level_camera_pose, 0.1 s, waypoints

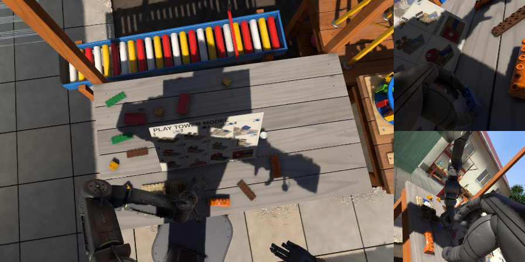R 295 942 -250, -44 87 22, -78 -49 38, 42, tips 13 12 104, 20 67 105, 5 67 105, -9 34 55, -18 33 50. L 26 1126 -46, 0 100 1, -60 1 -80, 27, tips 12 -19 104, 20 -58 105, 5 -59 105, -8 -34 52, -17 -33 47. Base. Camera 1933, 1 98 17, 100 -1 0
R574735187456587522422451538042t500500500i500500500m500500500r500500500l500500500 L507781238500600501440501420027t500500500i500500500m500500500r500500500l500500500 B500500500

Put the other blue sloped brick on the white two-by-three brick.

R574735187456587521422451539043i499500500r500500498 L500779237500600500449500414013t501484495i499509498m500508497r500500499l500500499
